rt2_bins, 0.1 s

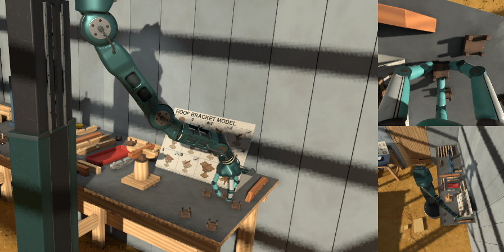R 495 284 18, 0 0 -100, -60 -80 0, 35, tips 0 -26 153, 24 14 153, -21 12 152. Base. Camera 591 -1051 696, -19 94 -29, 97 22 7

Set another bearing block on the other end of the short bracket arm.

0 128 128 128 128 128 128 220 128 128 128 128 128 128 128 128 128 128 128 128
